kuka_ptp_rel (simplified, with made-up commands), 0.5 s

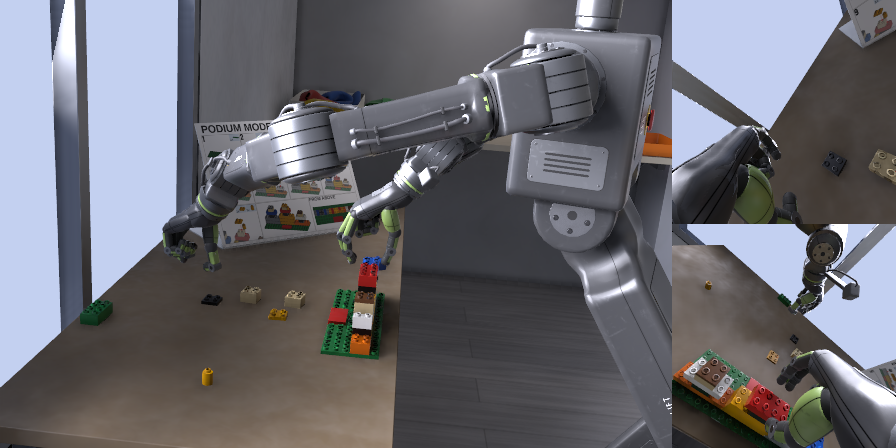R joints 58 19 -92 124 21 -91 80, 345 33 868, 1 -1 -100, 94 35 1, 43, tips 15 18 124, 24 76 125, 6 76 125, -10 42 59, -21 39 54. L joints 73 32 -96 72 52 -41 48, 627 158 824, 1 -1 -100, -98 20 -1, 28, tips 16 -17 107, 16 -77 108, 6 -43 74, -10 -41 66, -21 -39 60. Torso joints 444. Base. Camera -128 1256 1293, 39 -88 -27, -91 -42 6

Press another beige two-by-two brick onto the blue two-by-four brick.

R: PTP_REL {A1 1.09, A2 6.04, A3 3.67, A4 -8.81, A5 3.29, A6 9.72, A7 -4.55}
R: GRIP(45.1)
R: SET_ring({ring_x 0.1, ring_y -0.6, ring_z 3.1})
R: SET_little({little_x -0.5, little_y 0.1, little_z 1.7})
L: GRIP(28.2)
